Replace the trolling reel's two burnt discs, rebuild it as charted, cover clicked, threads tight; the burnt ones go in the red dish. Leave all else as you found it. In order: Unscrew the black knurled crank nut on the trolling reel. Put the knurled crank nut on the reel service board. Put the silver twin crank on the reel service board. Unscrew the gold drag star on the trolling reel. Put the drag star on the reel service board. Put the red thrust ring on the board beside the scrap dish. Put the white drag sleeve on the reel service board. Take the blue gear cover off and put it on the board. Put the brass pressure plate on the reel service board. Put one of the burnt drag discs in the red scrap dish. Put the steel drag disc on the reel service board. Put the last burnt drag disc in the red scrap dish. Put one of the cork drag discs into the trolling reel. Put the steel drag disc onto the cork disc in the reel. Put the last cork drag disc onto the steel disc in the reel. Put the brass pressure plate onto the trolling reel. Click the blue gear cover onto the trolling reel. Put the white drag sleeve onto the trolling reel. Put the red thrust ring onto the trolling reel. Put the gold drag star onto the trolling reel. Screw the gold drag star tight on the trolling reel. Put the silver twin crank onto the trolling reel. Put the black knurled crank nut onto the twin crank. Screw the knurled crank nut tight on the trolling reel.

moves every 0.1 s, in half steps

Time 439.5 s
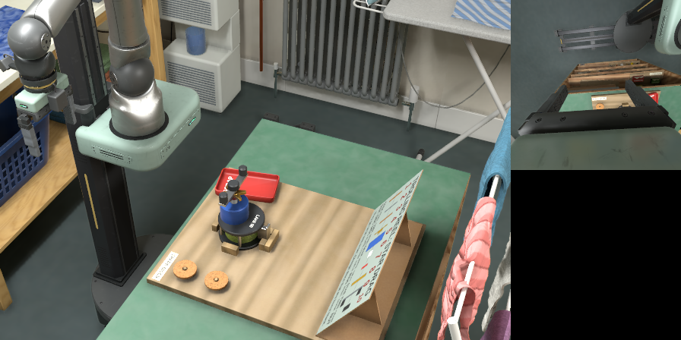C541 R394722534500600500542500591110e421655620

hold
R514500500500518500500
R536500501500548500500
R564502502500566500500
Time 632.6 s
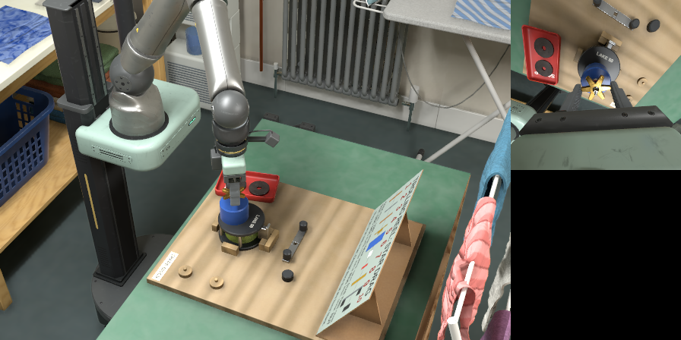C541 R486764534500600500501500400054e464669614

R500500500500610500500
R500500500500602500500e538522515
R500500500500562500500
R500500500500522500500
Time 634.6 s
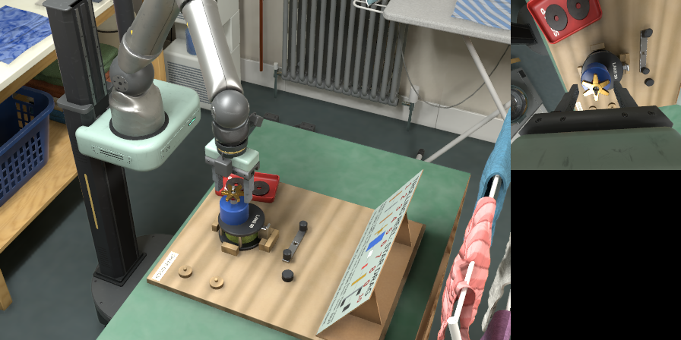C541 R486764534500600500590500457066e457666611

R500500500500390500500
R500500500500390500500
R500500500500392500500
R500500500500392500500
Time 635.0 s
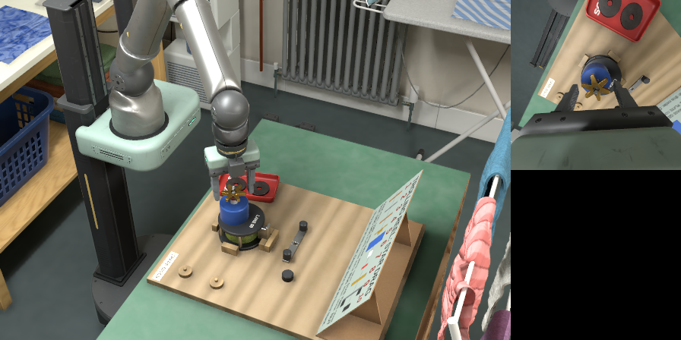C541 R486764534500600500592500538066e452665608

R500500500500392500500
R500500500500390500500
R500500500500390500500
R500500500500392500500
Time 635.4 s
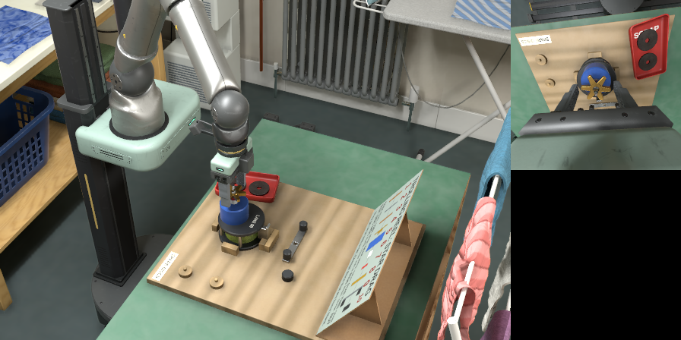C541 R486764534500600500533500594066e448664606

R500500500500392500500
R500500500500390500500
R500500500500398500500
R500500500500438500500
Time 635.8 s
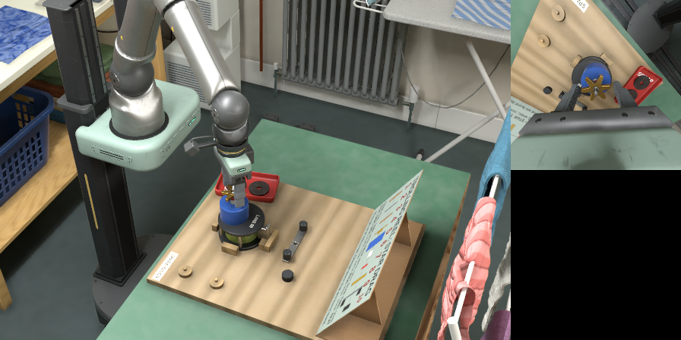C541 R486764534500600500458500591066e445664603

R500500500500480500500
hold
R500500500500500500460
R500500500500500500460
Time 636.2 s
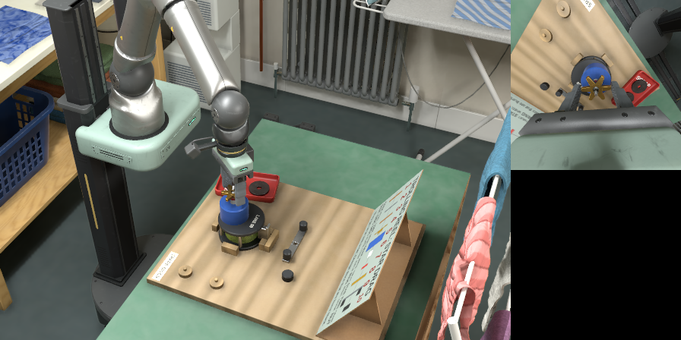C541 R486764534500600500455500589055e444664603

R500500500500500500460
R500500500500500500490
R500500500500500500490
R500500500500500500490
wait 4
R500500500500546500500e513500510
R500500500500594500500
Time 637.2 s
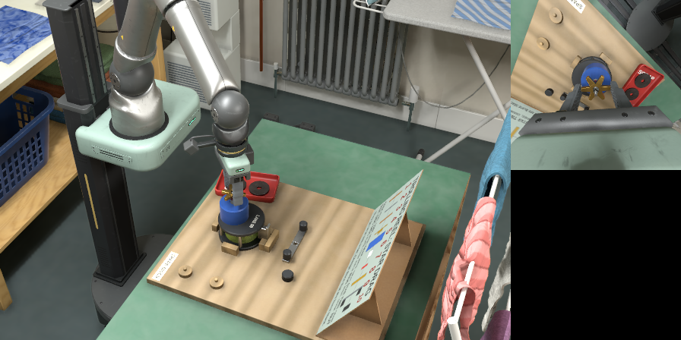C541 R486764534500600500478500598054e445664604

R500500500500608500500
R500500500500608500500
R500500500500610500500
R500500500500610500500
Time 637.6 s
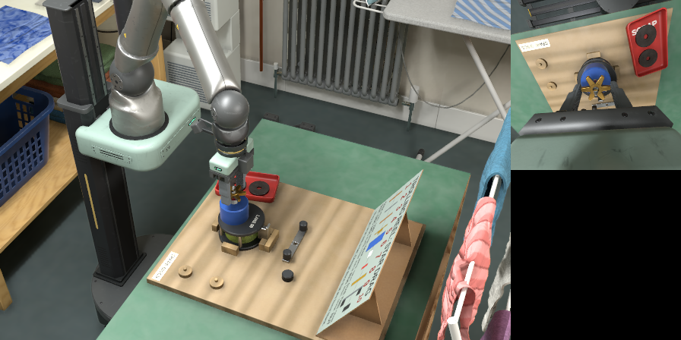C541 R486764534500600500558500581054e449664606

R500500500500608500500
R500500500500604500500
R500500500500578500500
R500500500500550500500
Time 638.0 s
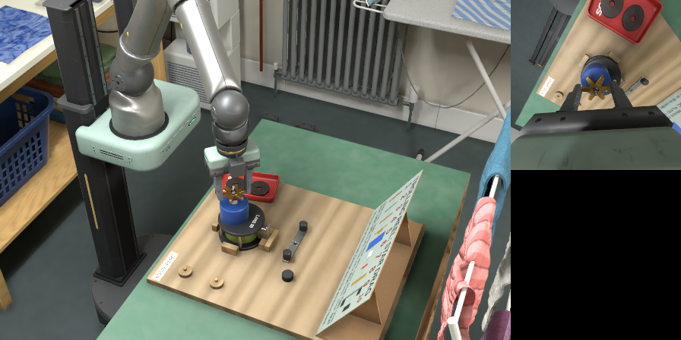C541 R486764534500600500596500528054e452665608

R500500500500538500500
R500500500500536500500
R500500498500536500500
R500500500500536500500
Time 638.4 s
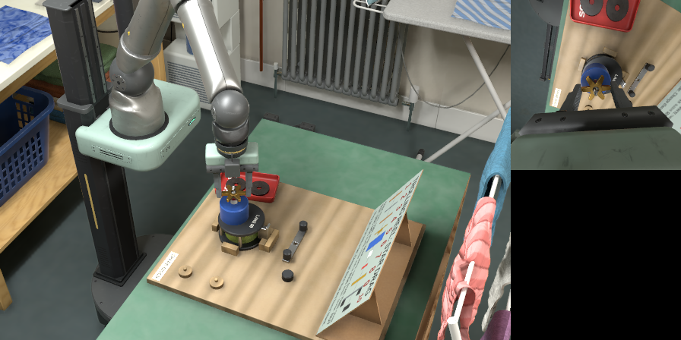C541 R486764534500600500600500500054e454665609

R500500500500536500500
R500500500500536500500
R500500500500536500500
R500498500500536500500
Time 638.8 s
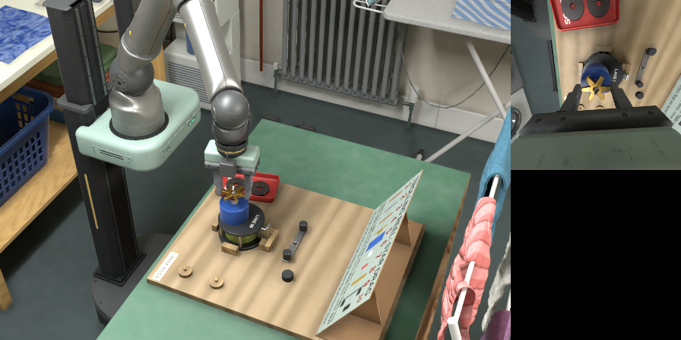C541 R486764534500600500596500472054e455666610

R500498500500536500500
R500498500500540500500
R500500500500566500500
R500498500500590500500
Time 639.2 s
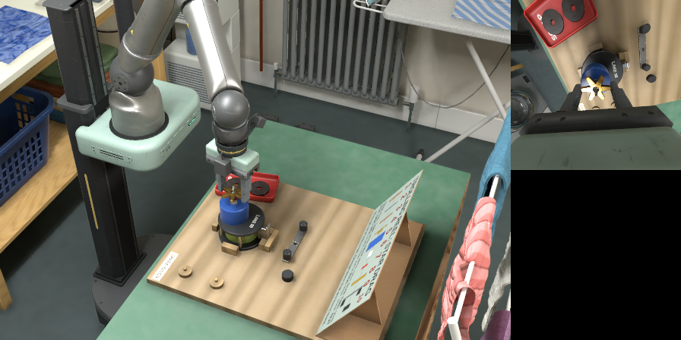C541 R486764534500600500575500434054e458666611

R500498500500576500500e525508511
R498498500500550500500
R498498500500538500500
R498498500500536500500
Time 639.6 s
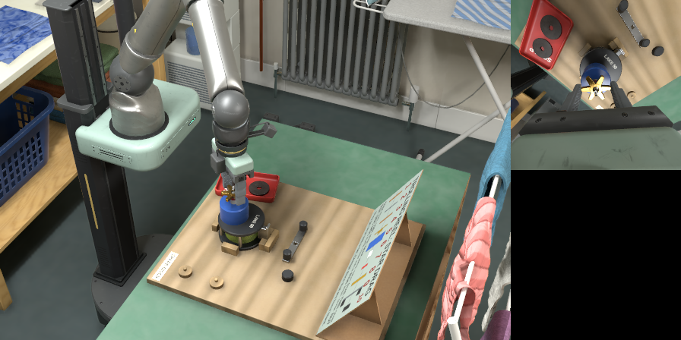C541 R486764534500600500543500410054e462668613

R500498500500536500500
R500498500500540500500
R498498500500566500500
R498498500500594500500
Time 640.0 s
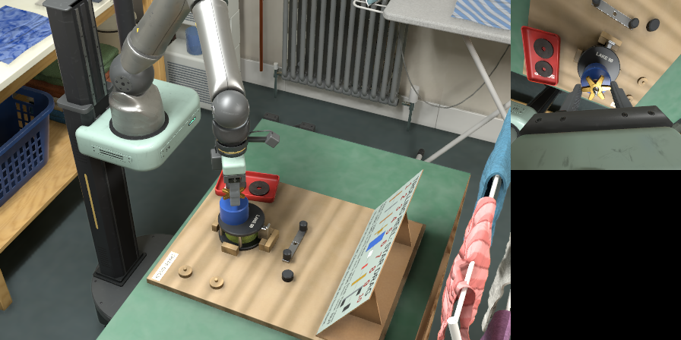C541 R486764534500600500501500400054e464669614

R500500500500606500500
R500498500500602500500
R500498500500564500500
hold
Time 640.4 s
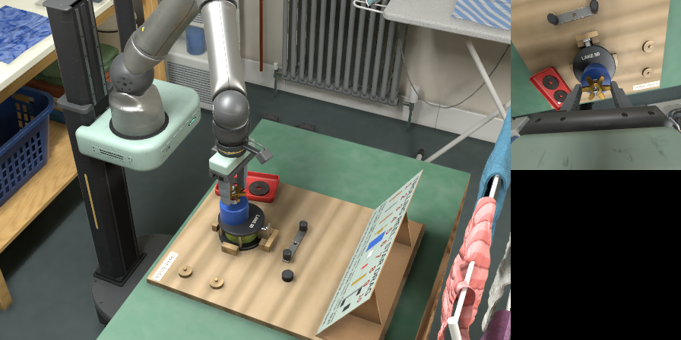C541 R486764534500600500445500416054e470672617

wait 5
R498496500
hold
hold
R500496500500500500512
hold
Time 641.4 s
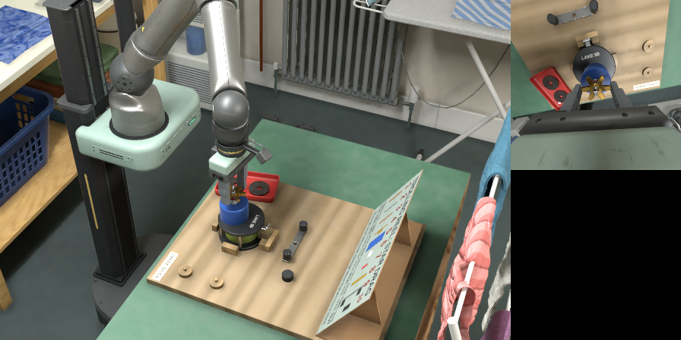C541 R486764534500600500445500416054e470672617

hold
hold
R500502500502476500500
R500502500500432500500
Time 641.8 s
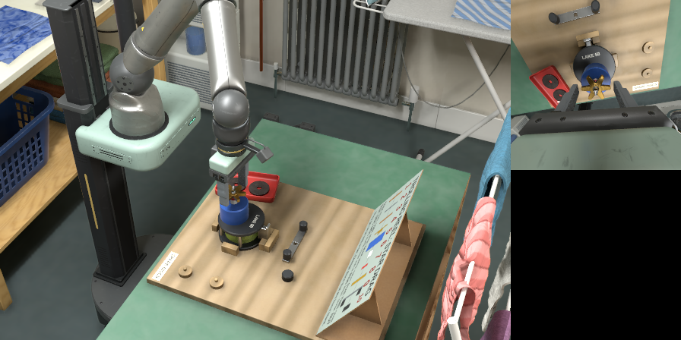C541 R486763534500600500452500412066e470672617

R498500500500400500500
R498498502500392500500
R500500500500392498500
R500500500500392500500
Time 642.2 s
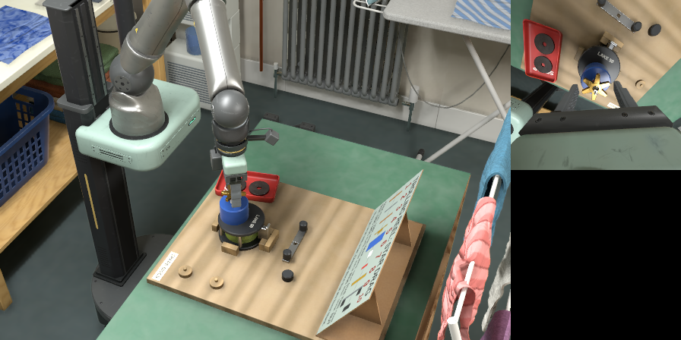C541 R486763534500600500528500404066e462668613

R500500500500390500500
R502500500500390500500
R500500500500392500500
R500500500500392500500
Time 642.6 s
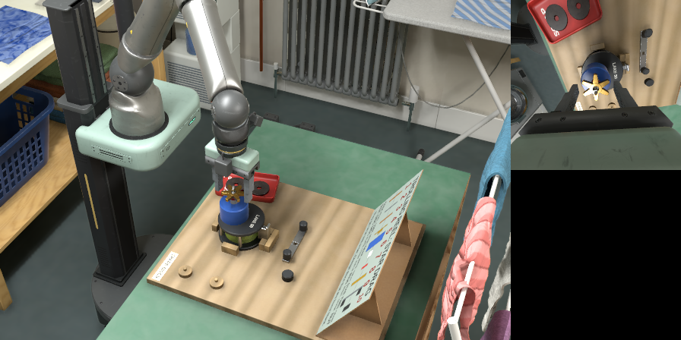C541 R486763534500600500590500457066e456666610

R500500500500390500500
R500500500500390500500
R500500500500392500500
R500498500500392500500e487498492
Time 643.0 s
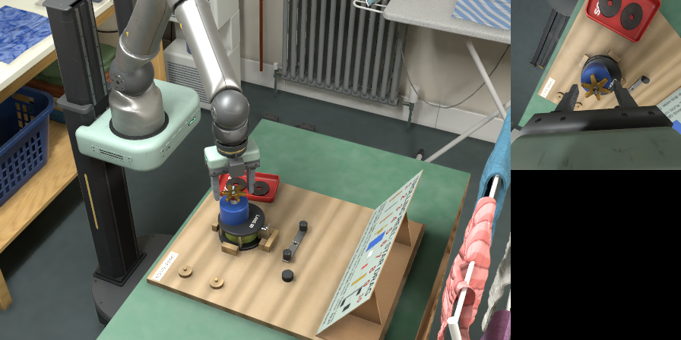C541 R486763534500600500592500539066e451665608

R500500500500392500500
R500500500500390500500
R498500500500390500500
R500500500500392500500
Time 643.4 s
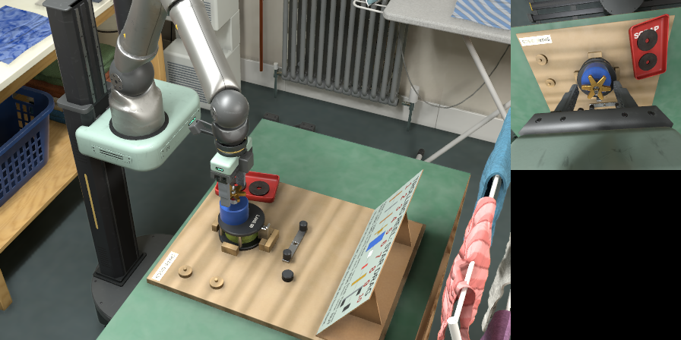C541 R486763534500600500533500594066e448664606

R502500500500392500500
R500500500500390500500
R500500500500416500500
R500500500500460500500
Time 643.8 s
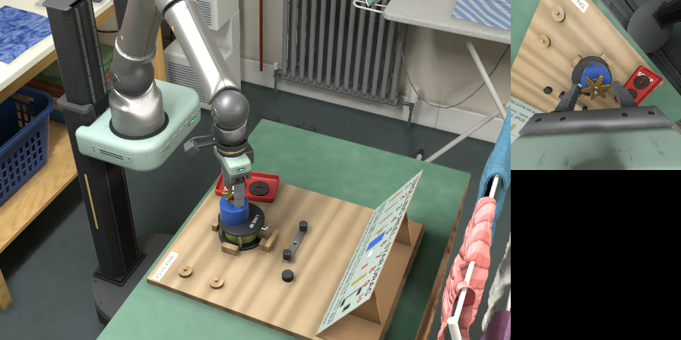C541 R486763534500600500459500591066e445664603

hold
hold
R500500500500502500460
R500500500500500500460
